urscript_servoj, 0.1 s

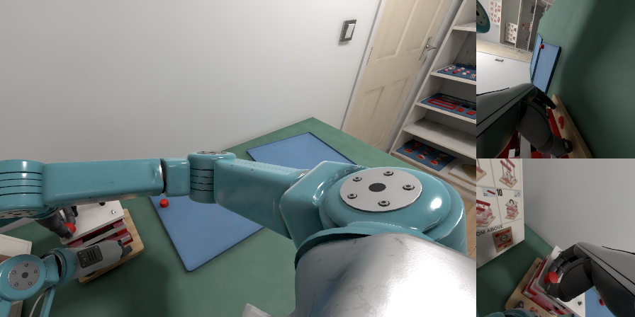R joints 71 22 -61 92 27 -101 77, 591 -142 143, 0 1 -100, 89 -45 0, 18, tips 13 31 124, 24 64 125, 6 63 124. L joints 71 -6 -84 51 91 -38 -82, 540 -167 23, 46 -22 -86, 40 92 -2, 45, tips 10 -5 124, 13 -88 125, 6 -43 73. Torso joints 290. Base. Head -59 37. Camera 118 -74 560, 41 -68 -60, -86 -52 0
servoj([1.2344, 0.3874, -1.0713, 1.6068, 0.4687, -1.7591, 1.3482]) # right
rq_move(208) # right
set_thumb([0.013, 0.031, 0.124]) # right
set_index([0.024, 0.064, 0.125]) # right
set_middle([0.006, 0.063, 0.124]) # right
servoj([1.2452, -0.1039, -1.4683, 0.8816, 1.5964, -0.6612, -1.4277]) # left
rq_move(134) # left
set_thumb([0.010, -0.005, 0.124]) # left
set_index([0.013, -0.088, 0.125]) # left
set_middle([0.006, -0.043, 0.073]) # left
set_torso([0.290])
set_base([0.000, 0.000, 0.0000])
set_head([-1.0283, 0.6489])

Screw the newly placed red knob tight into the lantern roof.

servoj([1.2448, 0.3681, -1.0747, 1.5797, 0.4640, -1.7806, 1.3586]) # right
rq_move(247) # right
set_thumb([0.016, 0.037, 0.123]) # right
set_index([0.024, 0.060, 0.124]) # right
set_middle([0.006, 0.060, 0.124]) # right
servoj([1.2345, -0.1161, -1.4691, 0.8486, 1.6034, -0.6691, -1.4496]) # left
set_thumb([0.016, -0.005, 0.124]) # left
set_index([0.015, -0.087, 0.126]) # left
set_middle([0.006, -0.043, 0.072]) # left
set_base([0.000, 0.000, 0.0002])
set_head([-1.0255, 0.6486])
